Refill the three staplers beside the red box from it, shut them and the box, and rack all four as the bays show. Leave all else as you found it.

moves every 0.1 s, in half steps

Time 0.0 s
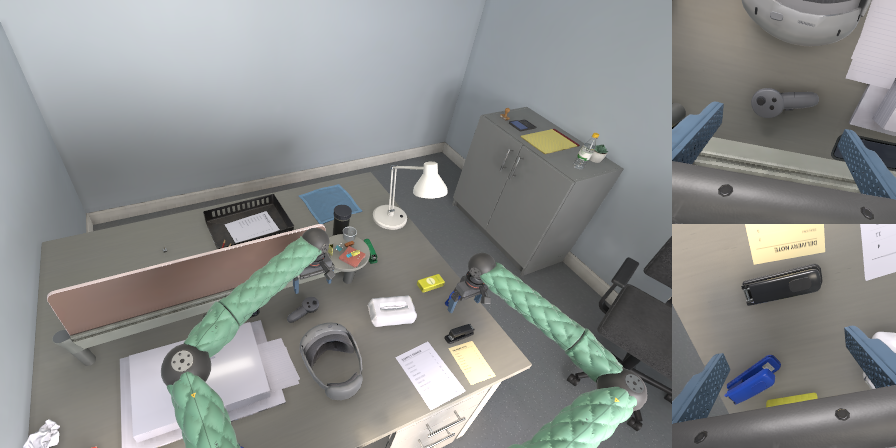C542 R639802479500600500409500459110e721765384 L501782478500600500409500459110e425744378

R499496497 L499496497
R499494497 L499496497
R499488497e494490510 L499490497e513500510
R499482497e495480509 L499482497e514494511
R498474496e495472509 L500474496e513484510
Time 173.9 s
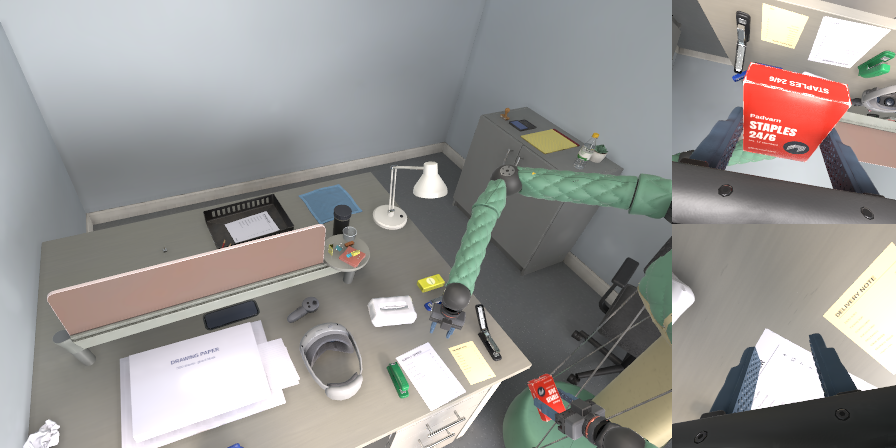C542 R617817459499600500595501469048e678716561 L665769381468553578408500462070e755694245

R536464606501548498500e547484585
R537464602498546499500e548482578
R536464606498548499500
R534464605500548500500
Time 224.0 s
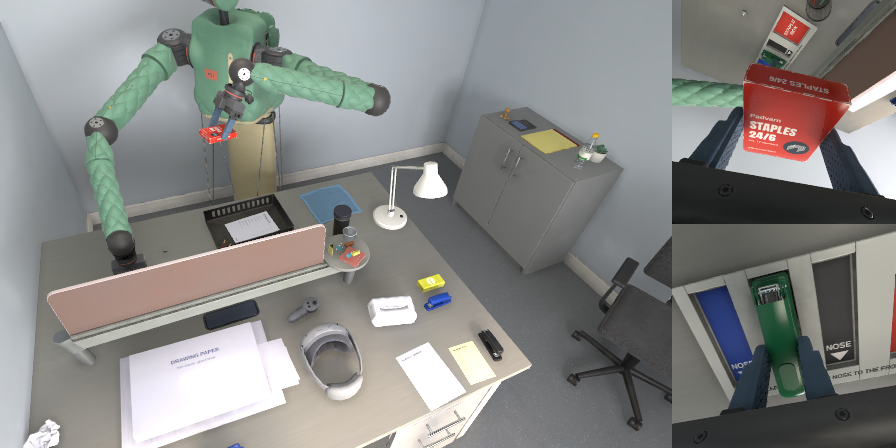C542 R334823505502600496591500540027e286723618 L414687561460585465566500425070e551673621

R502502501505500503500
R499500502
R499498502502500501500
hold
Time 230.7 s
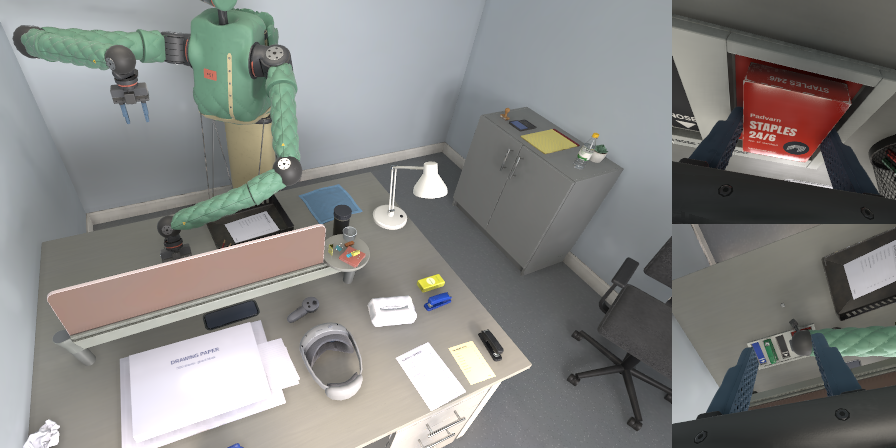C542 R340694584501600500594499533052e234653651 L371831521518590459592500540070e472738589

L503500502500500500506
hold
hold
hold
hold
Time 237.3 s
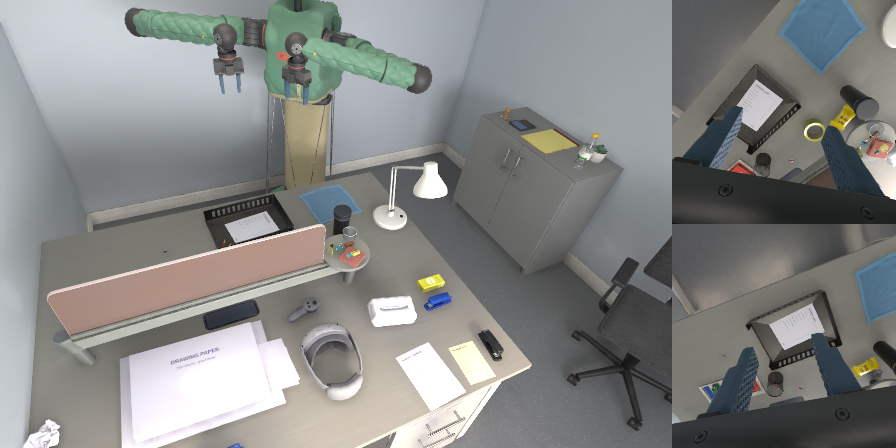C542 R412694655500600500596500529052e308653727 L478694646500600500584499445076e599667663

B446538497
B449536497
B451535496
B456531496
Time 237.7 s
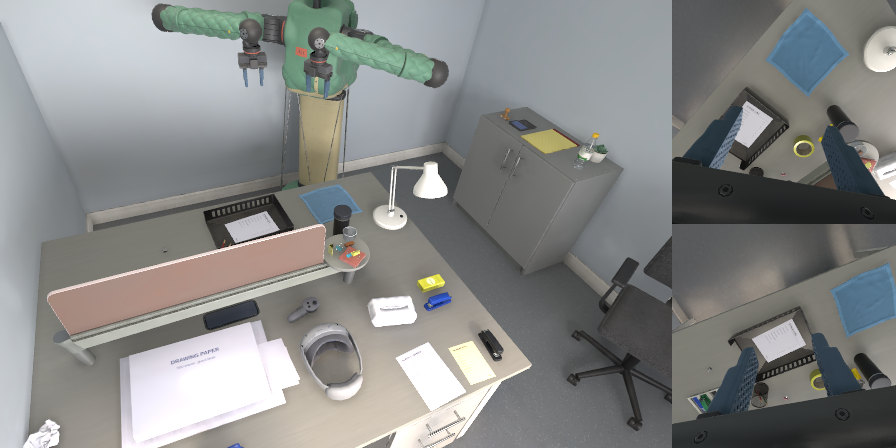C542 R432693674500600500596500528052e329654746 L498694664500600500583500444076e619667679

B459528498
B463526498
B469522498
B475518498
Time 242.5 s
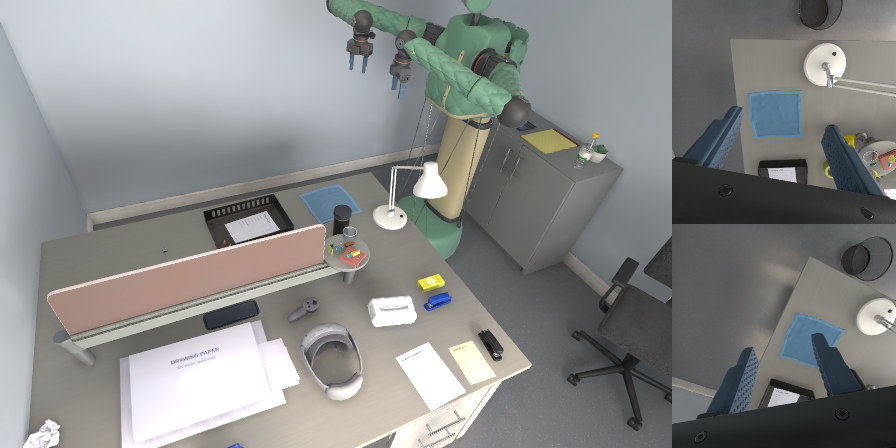C542 R541694728500600500588500453052e522653852 L581694674500600500521500402076e679667599

B478562462
B478561463
B478561463
B478558464
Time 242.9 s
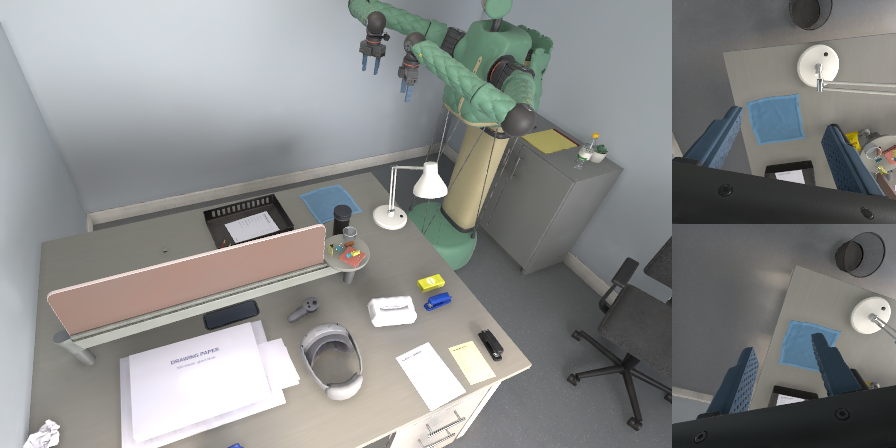C542 R557694727500600500581499442052e551653852 L591694668500600499508499400076e678667583

B478557464
B479557465
B480556466
B480554467
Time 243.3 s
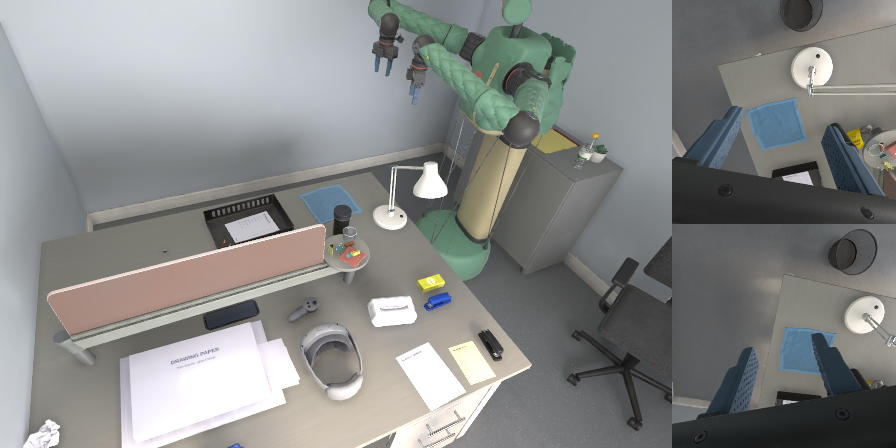C542 R570694725500600499576499434052e578653850 L597694664500600499498499400076e676667569

B481552468
B481552468
B482550469
B482547471
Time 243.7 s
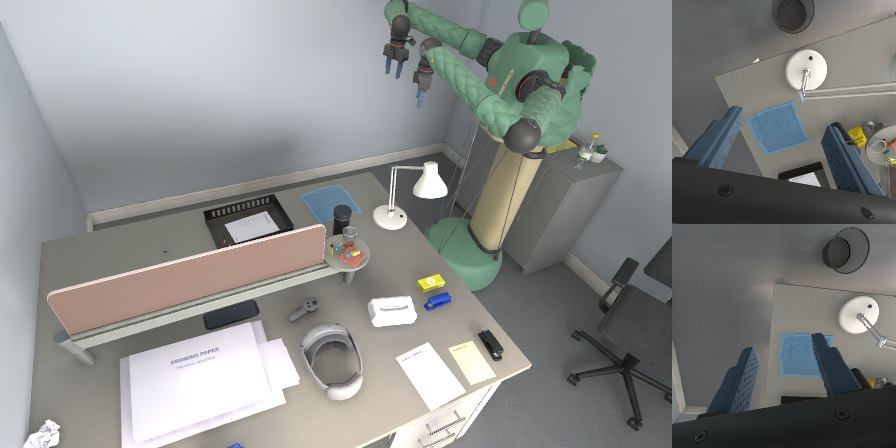C542 R583694721500600500568500427052e602653845 L604694657500600500487500401076e672667556

B483545472
B484543473
B484542474
B485539476
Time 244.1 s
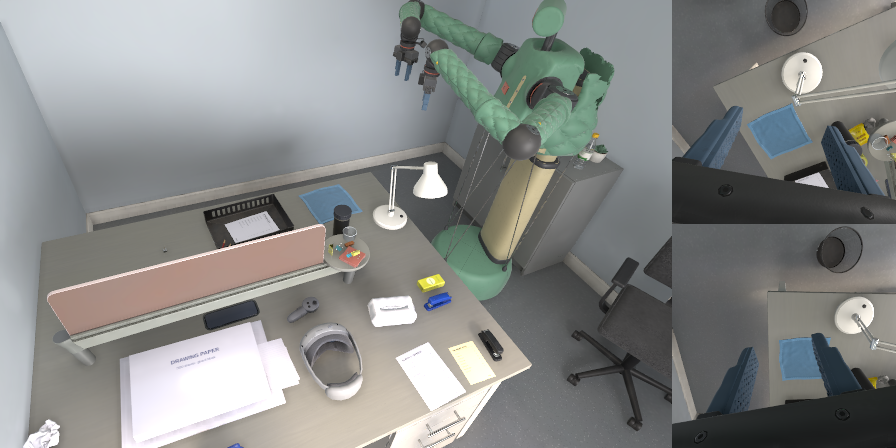C542 R592694718500600499562500422052e622653840 L608694653500600499480499402076e668667545

B486537477
B486536478
B487533480
B489530481
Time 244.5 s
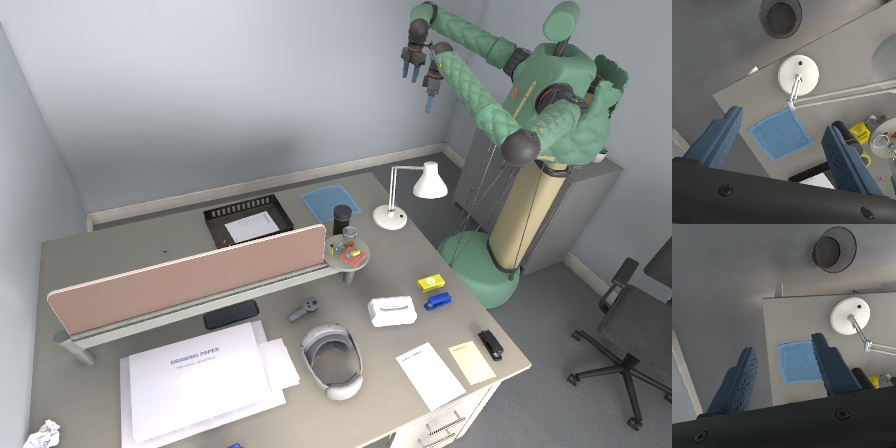C542 R601694713500600500556500417052e638653834 L612694647500600500473500404076e665667537

B490529482
B490526484
B491523486
B492519488
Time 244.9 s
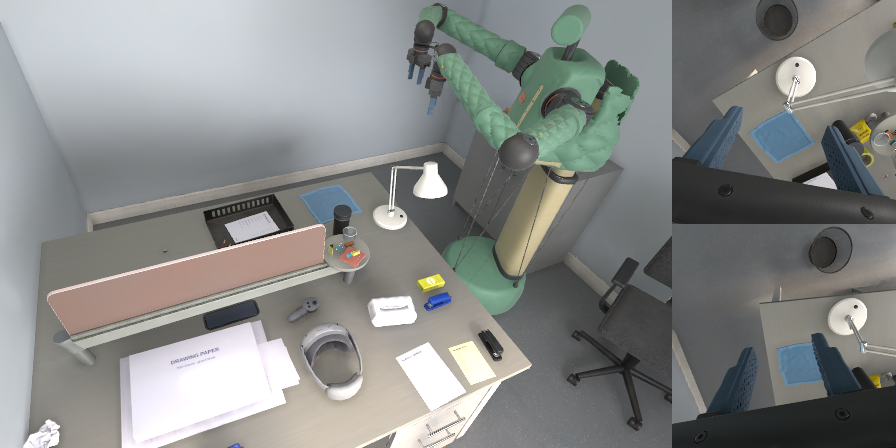C542 R606694710500600500552500415052e650654829 L614694643500600500468500405076e661667531

B493518489
B494515491
B495512492
B496509494
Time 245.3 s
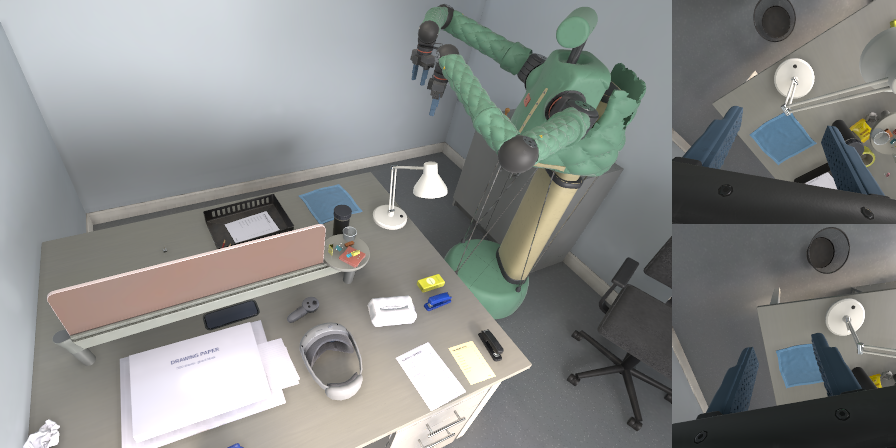C542 R610694708500600500550500413052e656653825 L615694641500600500465500406076e659667527

B497507496
B499504497
B500502498
B500503500
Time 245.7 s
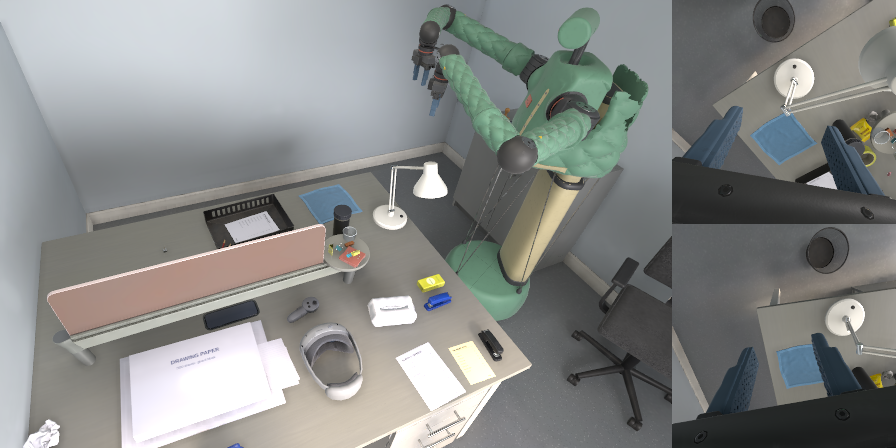C542 R611694708500600500549500413052e658653824 L616694641500600500464500407076e658667527

B500507500
B500512499
B500516499
B499521499
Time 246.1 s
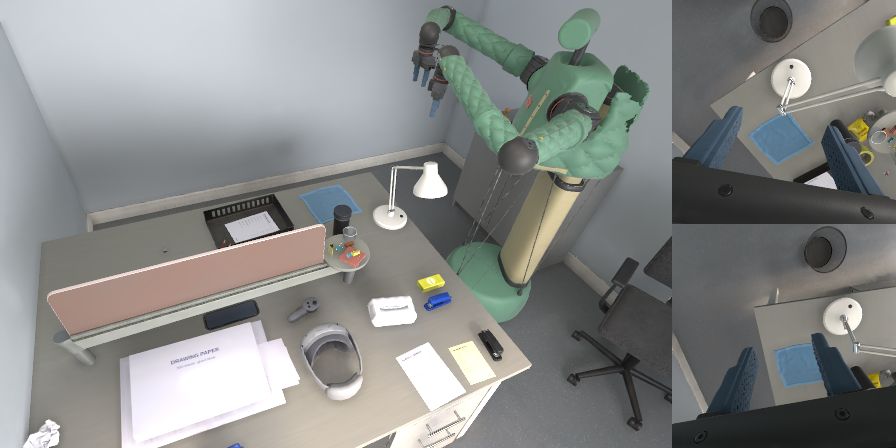C542 R610694704500600499549499413052e658653820 L615694637500600499464499407076e658667522

B499525498
B500529498
B500534498
B499538498
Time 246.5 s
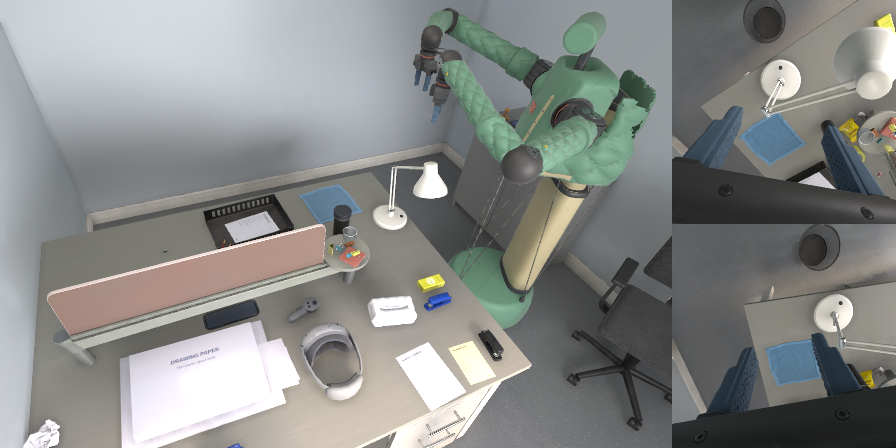C542 R610694692500600499548499412052e659653808 L615694625500600499464499407076e657667510

B499542498
B500545497
B500548497
B499550497
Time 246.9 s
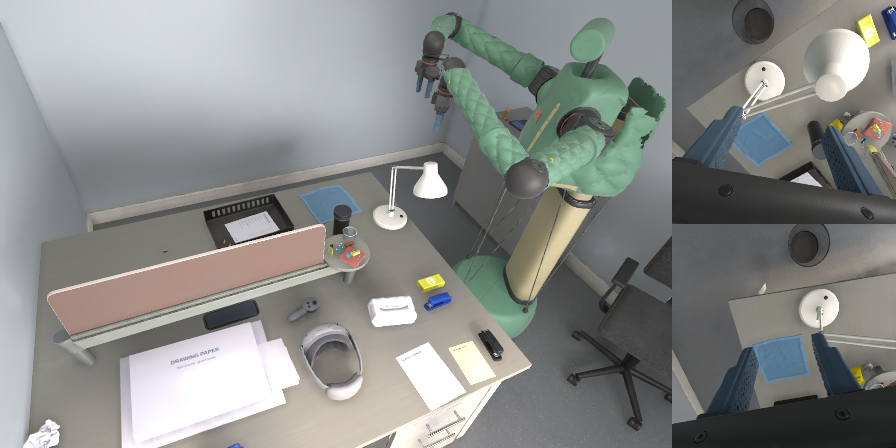C542 R610694674500600499547499412052e659653790 L613694607500600499463499407076e654667492

B499554497
B499554497
B499557497
B499559496
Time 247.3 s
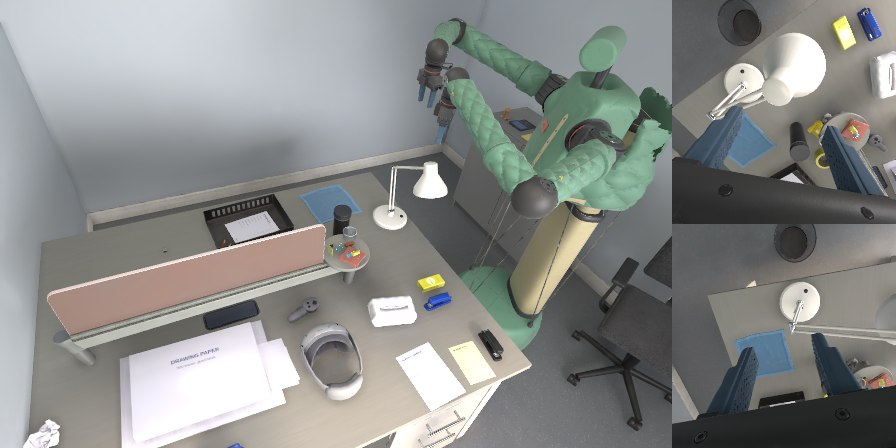C542 R609694652500600499547499411052e659653767 L612694585500600499462499407076e652667469

B499560496
B499560497
B499560497
B500560496
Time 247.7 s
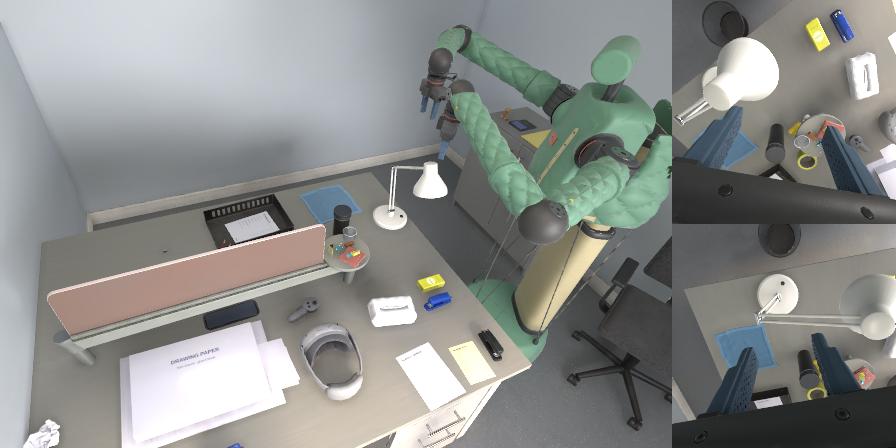C542 R608694631500600500546500411052e659653742 L610694564500600500461499408076e649667445

B500561496
B499560497
B499556497
B499556497
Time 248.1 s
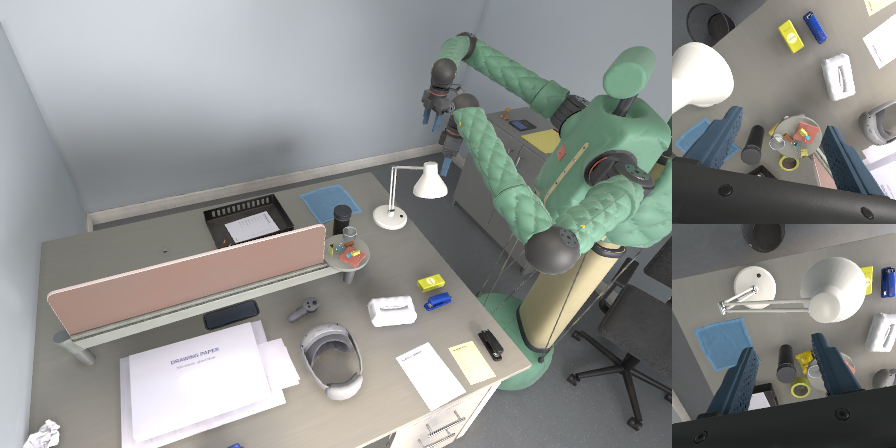C542 R606694604500600500545500411052e659653718 L607694536500600500460500408076e645667420

L504496505500500500500 B499554496
B499552496
B500548497
L502496504 B500545498
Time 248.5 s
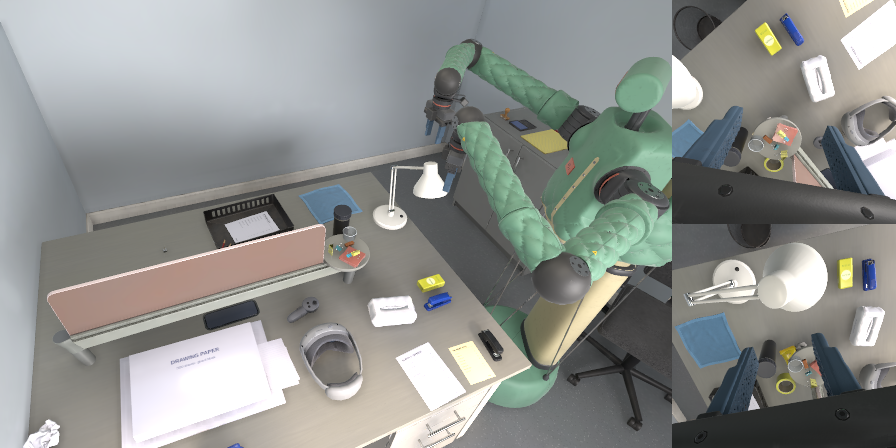C542 R604694585500600500544500410052e659653697 L606694518500600500459500409076e641667399

B499544498
B499540497
B500535498
B500532499
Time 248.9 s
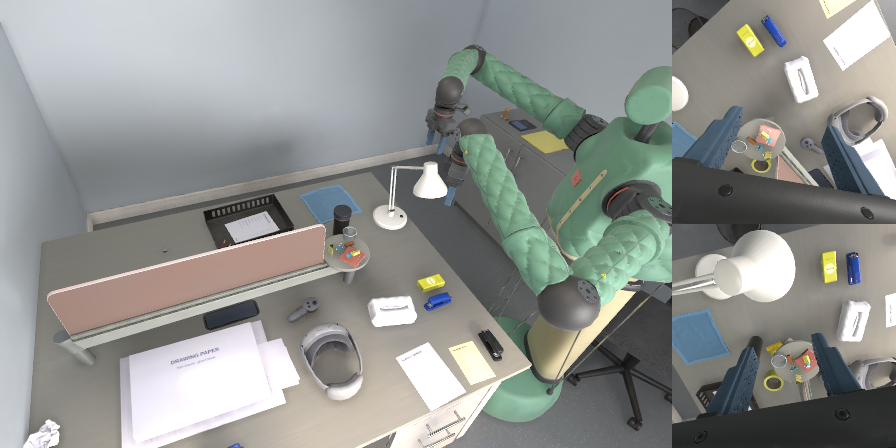C542 R603694568500600500543500410052e658653680 L603694501500600500459500409076e639667383

B499527498
B499523498
B500519499
B500513499
